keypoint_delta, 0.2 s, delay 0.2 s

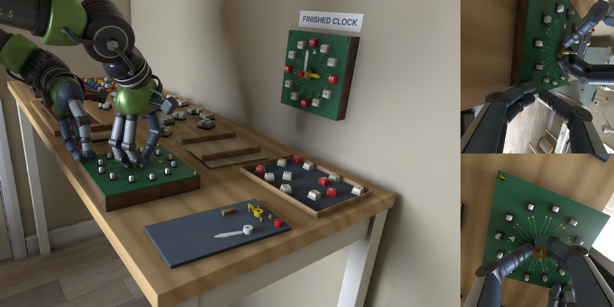R -150 263 615, -1 100 -2, -50 -2 -87, 8, tips 0 -14 142, 12 4 143, -12 19 146. L -254 258 627, 45 72 -53, 47 -69 -55, 4, tips 0 11 145, 12 -10 147, -12 -10 147. Base. Camera 1129, 2 37 93, 100 -6 0

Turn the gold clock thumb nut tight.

R497500501500499496504500513t500524487i500491495m500467483 L499507500506490492495506505t500500500i500487503m500490503 B500500500
